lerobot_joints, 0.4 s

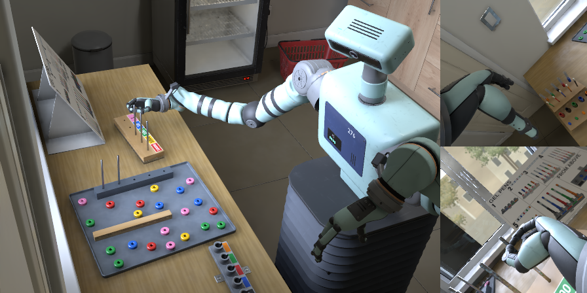R joints 20 34 42 60 128 -65 20, 536 -554 127, 66 75 8, 75 -66 -1, 0, tips 17 31 90, 17 44 91, 5 38 53. L joints 5 104 45 111 134 -108 66, 404 389 426, 0 0 -100, -100 0 0, 81, tips 13 10 103, 18 -89 104, 3 -90 105. Torso joints 207. Base. Camera 889 870 1137, -34 -71 -62, -92 39 6
{"right_j1.pos": 19.7, "right_j2.pos": 33.9, "right_j3.pos": 42.0, "right_j4.pos": 60.3, "right_j5.pos": 128.4, "right_j6.pos": -64.7, "right_j7.pos": 19.6, "right_grip.pos": 0, "right_thumb_x.pos": 17.0, "right_thumb_y.pos": 31.3, "right_thumb_z.pos": 90.5, "right_index_x.pos": 17.0, "right_index_y.pos": 43.9, "right_index_z.pos": 91.3, "right_middle_x.pos": 5.2, "right_middle_y.pos": 37.6, "right_middle_z.pos": 52.8, "left_j1.pos": 5.3, "left_j2.pos": 104.1, "left_j3.pos": 44.7, "left_j4.pos": 111.0, "left_j5.pos": 134.0, "left_j6.pos": -107.9, "left_j7.pos": 66.1, "left_grip.pos": 100, "left_thumb_x.pos": 12.7, "left_thumb_y.pos": 10.3, "left_thumb_z.pos": 103.3, "left_index_x.pos": 17.8, "left_index_y.pos": -89.0, "left_index_z.pos": 104.3, "left_middle_x.pos": 3.4, "left_middle_y.pos": -89.5, "left_middle_z.pos": 105.2, "t1.pos": 207.4, "forward.pos": 0.0, "left.pos": 0.0, "turn_left.pos": 0.0}

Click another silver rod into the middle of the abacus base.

{"right_j1.pos": 19.8, "right_j2.pos": 33.9, "right_j3.pos": 42.1, "right_j4.pos": 60.1, "right_j5.pos": 128.4, "right_j6.pos": -64.8, "right_j7.pos": 19.4, "right_grip.pos": 1, "right_thumb_x.pos": 18.0, "right_thumb_y.pos": 47.3, "right_thumb_z.pos": 79.5, "right_index_x.pos": 19.0, "right_index_y.pos": 29.9, "right_index_z.pos": 81.3, "right_middle_x.pos": 5.2, "right_middle_y.pos": 37.6, "right_middle_z.pos": 52.7, "left_j1.pos": 5.3, "left_j2.pos": 104.1, "left_j3.pos": 44.7, "left_j4.pos": 111.0, "left_j5.pos": 134.0, "left_j6.pos": -107.9, "left_j7.pos": 66.1, "left_grip.pos": 100, "left_thumb_x.pos": 12.7, "left_thumb_y.pos": 10.3, "left_thumb_z.pos": 103.3, "left_index_x.pos": 17.8, "left_index_y.pos": -89.0, "left_index_z.pos": 104.3, "left_middle_x.pos": 3.4, "left_middle_y.pos": -89.5, "left_middle_z.pos": 105.2, "t1.pos": 207.4, "forward.pos": 0.0, "left.pos": 0.0, "turn_left.pos": 0.0}
